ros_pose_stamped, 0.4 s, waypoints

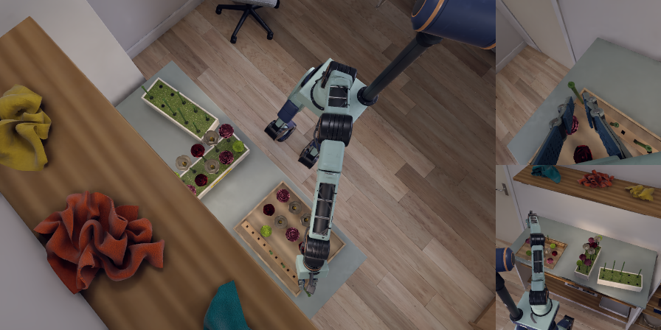R 696 414 192, 41 41 -82, 71 -71 0, 22. Base. Camera 647 80 1260, -13 -12 -98, -66 75 0
pose: {position: {x: 0.6957, y: 0.4143, z: 0.1919}, orientation: {x: -0.881, y: -0.365, z: -0.279, w: 0.118}}
gripper: {position: 0.0217}
base: {forward: 0.0000, left: 0.0000, turn_left: 0.000}

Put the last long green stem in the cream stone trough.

pose: {position: {x: 0.7105, y: 0.4287, z: 0.1619}, orientation: {x: -0.880, y: -0.364, z: -0.279, w: 0.118}}
